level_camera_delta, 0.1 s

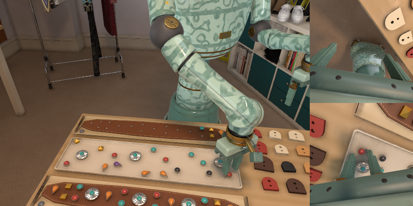R 223 588 504, 0 100 0, -89 0 -46, 27. L 544 527 791, 0 100 0, -88 0 -48, 110. Base. Camera 628, 0 57 82, 100 1 0

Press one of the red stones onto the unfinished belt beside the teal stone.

R500501500499500500500 L500500500
